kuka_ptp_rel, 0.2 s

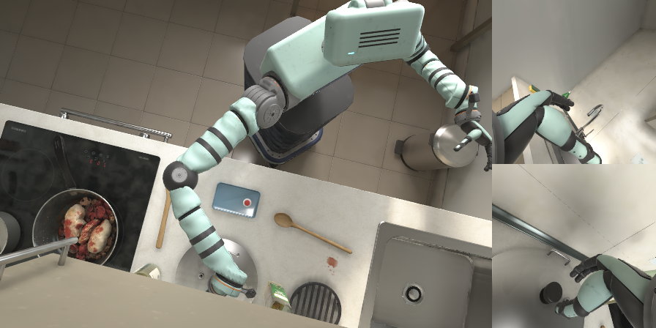R joints 46 99 -36 84 94 -98 109, 467 -638 112, 0 0 -100, 27 -96 0, 47, tips 12 9 105, 18 69 106, 3 69 105. L joints 18 37 6 130 53 -37 106, 511 209 216, 43 -89 17, -89 -44 -7, 81, tips 13 10 103, 18 -89 104, 3 -89 105. Torso joints 219. Base. Camera 263 -399 1046, -8 5 -100, 51 86 0

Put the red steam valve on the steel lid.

R: PTP_REL {A1 -3.74, A2 5.68, A3 1.23, A4 4.56, A5 1.87, A6 8.31, A7 -8.31}
R: GRIP(47.6)
R: SET_thumb({thumb_x 0.8, thumb_y 0.9, thumb_z -0.1})
L: PTP_REL {A1 0.01, A2 0.02, A3 -0.02, A4 -0.07, A5 0.02, A6 0.05, A7 -0.04}
